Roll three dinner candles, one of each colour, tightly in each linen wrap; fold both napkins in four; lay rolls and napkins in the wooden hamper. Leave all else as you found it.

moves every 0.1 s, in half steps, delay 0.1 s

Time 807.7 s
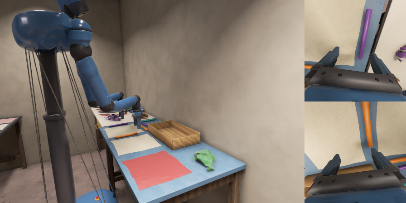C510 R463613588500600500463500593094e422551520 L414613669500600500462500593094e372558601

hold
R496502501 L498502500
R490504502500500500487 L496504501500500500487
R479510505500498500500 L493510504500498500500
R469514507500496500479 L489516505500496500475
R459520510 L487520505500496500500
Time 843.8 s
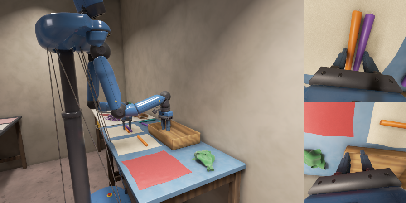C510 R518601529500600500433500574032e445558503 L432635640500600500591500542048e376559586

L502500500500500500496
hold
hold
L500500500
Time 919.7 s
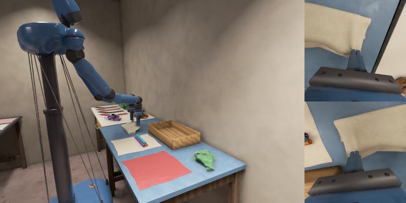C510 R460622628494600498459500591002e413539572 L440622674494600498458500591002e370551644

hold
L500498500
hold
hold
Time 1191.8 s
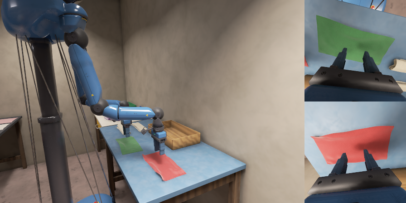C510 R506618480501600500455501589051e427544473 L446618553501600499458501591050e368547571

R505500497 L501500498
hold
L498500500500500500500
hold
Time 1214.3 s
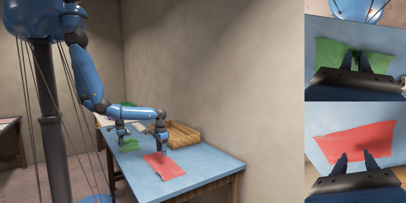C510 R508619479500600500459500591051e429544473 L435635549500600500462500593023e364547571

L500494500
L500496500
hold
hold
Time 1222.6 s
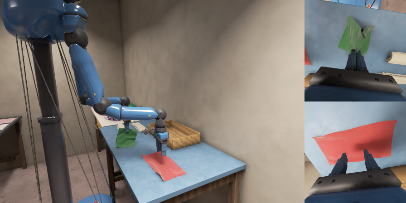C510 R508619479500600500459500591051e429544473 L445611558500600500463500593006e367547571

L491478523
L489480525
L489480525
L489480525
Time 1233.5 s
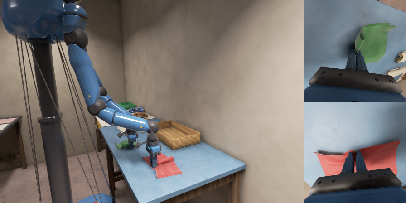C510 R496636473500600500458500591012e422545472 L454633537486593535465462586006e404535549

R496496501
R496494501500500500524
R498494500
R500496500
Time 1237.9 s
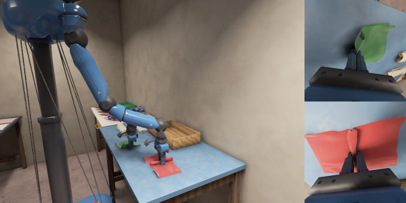C510 R508636479500600500457500590014e437541474 L454633537486593535465462586006e404534549

hold
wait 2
R498506500500500500496
R498504500500500500504
hold
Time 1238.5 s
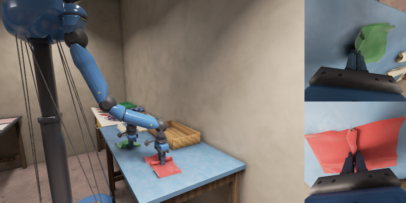C510 R508636479500600500457500590012e437541474 L454633537486593535465462586006e404535549

R498506499
hold
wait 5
R500500500
R498498499
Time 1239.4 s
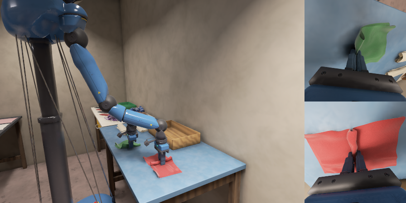C510 R508636479500600500457500590012e437541474 L454633537486593535465462586006e404535549

R498490499498500500504
R498480500
R498474500
R500470500
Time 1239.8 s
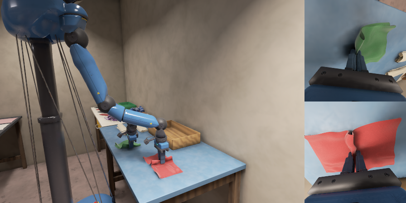C510 R507633479500600499457500590011e435542474 L454633537486593535465462586006e404535549

R500470500
R500472500
R500474500
R500476500
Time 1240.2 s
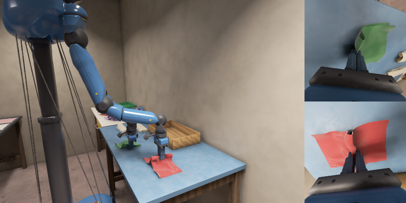C510 R507626479500600499457500590011e432543474 L454633537486593535465462586006e404535549

R500484500
R500490500
hold
hold
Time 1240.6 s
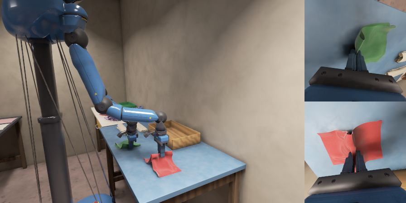C510 R508623479500600499457500590011e431543474 L454633537486593535465462586006e404535549

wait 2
R498494500
R499490502
R497484505
R497478505
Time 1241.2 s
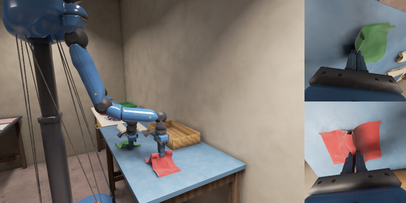C510 R507622479500600499457500590011e430543474 L454633537486593535465462586006e404535549

R497470507502502500500
R498466509
R496466509
R496468509
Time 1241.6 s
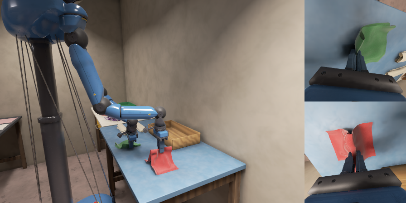C510 R507616481500600500458500591011e428544474 L454633537486593535465462586006e404535549

R494470512
R491472516
R490474521
R491476523
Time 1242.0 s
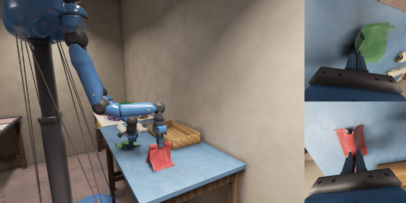C510 R506609484500600500458500591011e426544474 L454633537486593535465462586006e404535549

R489478525
R489478525
R487478526
R487478526
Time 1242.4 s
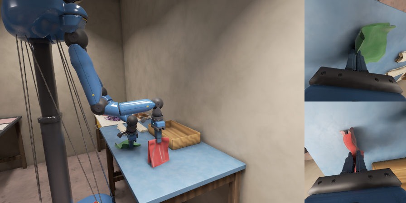C510 R503604489500600500458500591011e425545475 L454633537486593535465462586006e404535549

R489480523
R492484518
R494488512
R496492509
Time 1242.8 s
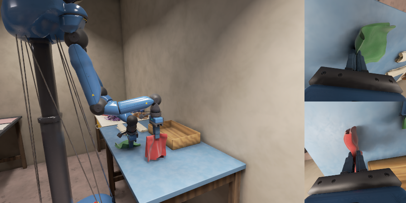C510 R501600493500600500458500591011e423545476 L454633537486593535465462586006e404535549

hold
hold
hold
hold
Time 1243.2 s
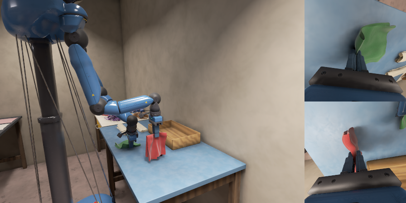C510 R501599495500600500458500591011e423545476 L454633537486593535465462586006e404535549

hold
hold
hold
hold
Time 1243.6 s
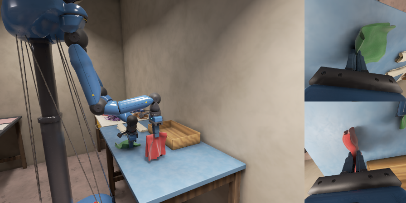C510 R501599495500600500458500591011e423545476 L454633537486593535465462586006e404535549

hold
hold
hold
hold
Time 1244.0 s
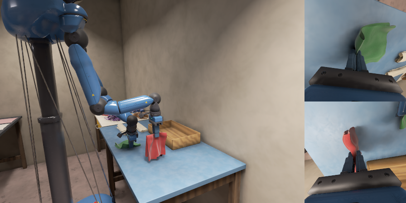C510 R501599495500600500458500591011e423545476 L454633537486593535465462586006e404535549

hold
hold
hold
hold
hold
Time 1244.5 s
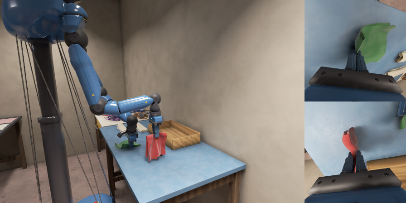C510 R501599495500600500458500591011e423545476 L454633537486593535465462586006e404535549

hold
R500502498
R499508494502502500500
R497514486504502501500
R497520480504504501500
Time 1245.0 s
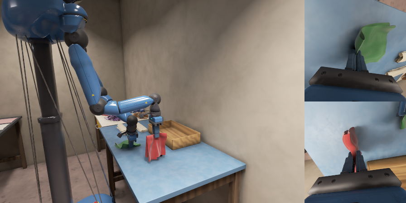C510 R501600494500600501459499591011e423545476 L454633537486593535465462586006e404535549

R498524476505504503500
R496528474507504503500
R500528473507506503500
R502528473507506503500
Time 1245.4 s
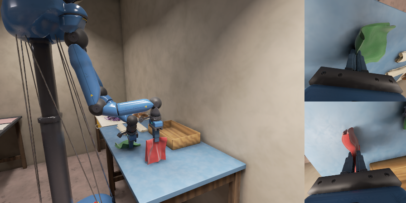C510 R500605490498600505461494592011e422545474 L454633537486593535465462586006e404535549

R506526472507504503500
R506526472505504503500
R508526471505504503500
R510526471507506503500
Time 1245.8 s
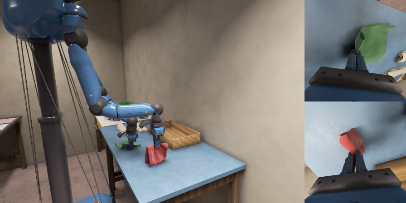C510 R501611483496599510465489593011e424545473 L454633537486593535465462586006e404535549

R508526471507506503500
R508526471505504503500
R509526469504502501500
R507524470505502503500
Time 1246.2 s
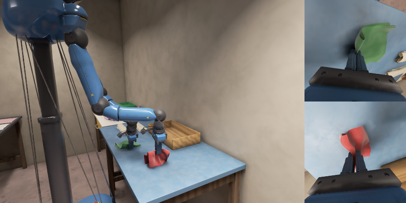C510 R503617477494599515469484594011e428544471 L454633537486593535465462586006e404535549

R510524471507502503500
R510524471507502503500
R509524469504502501500
R509524469504502501500
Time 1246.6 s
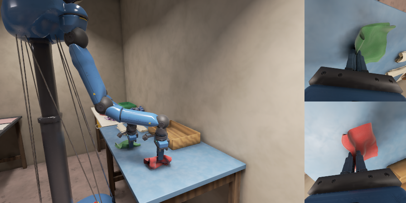C510 R505623470492598520471478593011e434542468 L454633537486593535465462586006e404535549

R509522469505500503500
R509520469505500503500
R511520467504500501500
R511518467504500501500
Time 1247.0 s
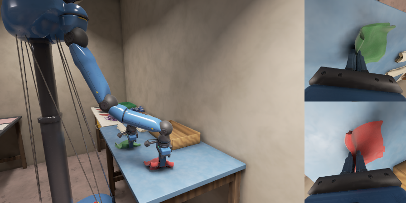C510 R507628464490597524471475592011e441539464 L454633537486593535465462586006e404535549

R510514471505500503500
R506512474
R506508480502502501500
R504504489
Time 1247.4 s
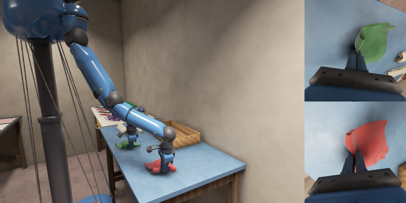C510 R509632457489595528472470591011e450534459 L454633537486593535465462586006e404535549

hold
R500500498
hold
hold
R499496504 L499496502
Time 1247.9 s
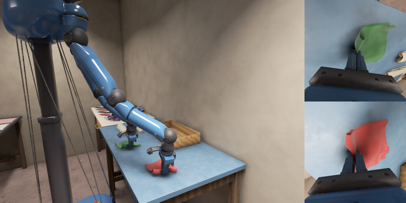C510 R510633455489595528473470591011e453532457 L454633537486593535465462586006e404535549

R498490509498498499500 L497490507498500499500
R493484516495498497500 L493482516493500497500
R493476522495498497500 L489476523491500498500
R490468527493498497500 L486470530491502496500
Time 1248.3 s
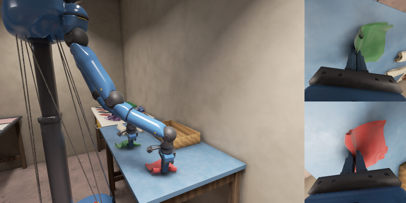C510 R509631457490596527472472592011e448535460 L454631538487594533465465587006e399538553

R490464529491496496500 L485466532489502496500
R489466531491496496500 L485464532489500496500
R489466531493498496500 L487462532489500496500
R490466529493498496500 L487464532489500496500
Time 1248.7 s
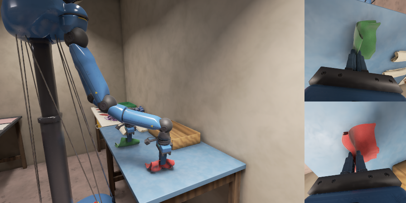C510 R507623463492598520469478593011e438541465 L451624545490596525464473590006e387544561

R492468527493498497500 L487464534491500496500
R492468527493496497500 L487464534491502496500
R493470524493496497500 L487464534489502496500
R493472524495498497500 L488464536489502496500
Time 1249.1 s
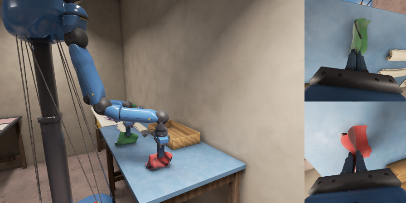C510 R505616469494599514467484593011e430543469 L448616552493598517464482592006e377546567

R495472524495498497500 L489466533491502496500
R495472524493498497500 L487466534491502496500
R493472524493496497500 L489464533489502496500
R495472524495496497500 L490466535491502496500
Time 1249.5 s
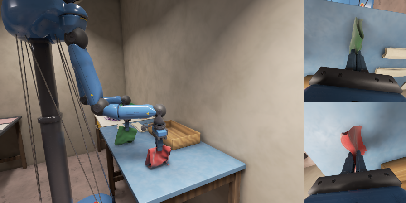C510 R504610475496599509465490593011e426544471 L445608560497600508465491593006e369547570

R495474522496498499500 L490468537491502496500
R497478521496498499500 L493474541493502497500
R498482519497498497500 L494480545495502497500
R500488518 L497486548
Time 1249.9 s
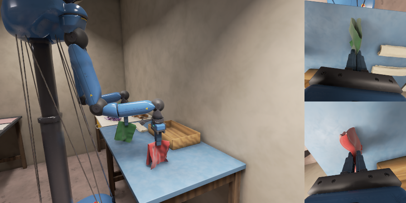C510 R503604480498600506462494592011e424545473 L443601568500600501467499594006e364547571

R502490518500498498500 L499488549501502498500
R502490518 L502490551
R504492516500498498500 L502492553502502500500
R504492516499498496500 L502492553502502500500
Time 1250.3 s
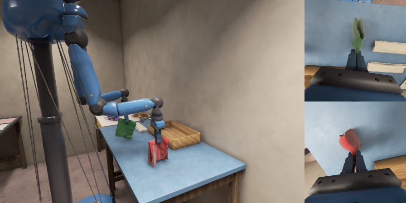C510 R503602484500600505461495592011e424545473 L443598579501600500468500595006e363547571

R502492518 L500492553501502498500
R502492518500498498500 L500492553501502498500
R502492516498498499500 L500492551502502500500
R502492516498498499500 L500492551502502500500
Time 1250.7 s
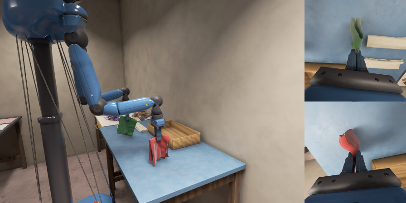C510 R504601487501600504460497592011e424545474 L443597589503600501469500595006e364547572

R502492518500498498500 L500492553501502498500
R502492518500498498500 L502492553501504498500
R502492516499498496500 L502492551
R503492514 L500494545
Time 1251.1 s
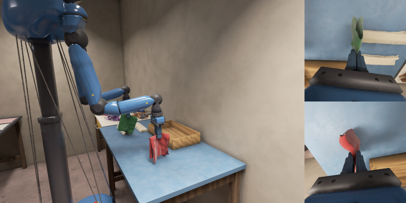C510 R504599491503600503458499591011e424545475 L443595601504600501471500596006e367547573

R501494512 L499494539502502500500
R502496510 L501494529
R501498506500498498500 L500496516
L499498506
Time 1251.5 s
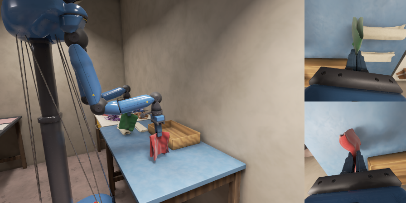C510 R505597494504600502458500591011e424545476 L444594611504600502473499596006e370547575

R498498500500500500500 L500500502
hold
hold
hold
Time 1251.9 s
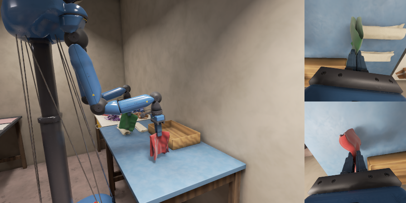C510 R505597494505600502457500590011e424545476 L444594612504600502473499596006e371547575

L500498500500500498500
B503500500
R500500498 B510500500
B517500500
